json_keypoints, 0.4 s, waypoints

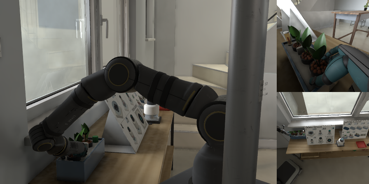R 590 62 80, 64 -29 -71, -41 -91 0, 38, tips 13 4 105, 13 74 106, 5 36 59. Base. Camera -273 598 487, 70 -69 -18, -70 -71 0
{"arm": {"points": [513.0, 97.2, 165.5, 601.9, 88.5, 80.2, 577.7, 35.5, 80.3], "thumb": [13.0, 4.3, 104.5], "index": [12.7, 74.2, 105.5], "middle": [5.3, 36.3, 58.7]}, "base": [0.0, 0.0, 0.000]}

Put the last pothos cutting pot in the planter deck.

{"arm": {"points": [480.0, 108.5, 208.4, 569.1, 100.6, 123.2, 545.4, 47.4, 123.3], "thumb": [13.1, 3.9, 104.5], "index": [12.7, 74.0, 105.5], "middle": [5.3, 36.5, 62.0]}, "base": [-0.1, 0.3, 0.000]}
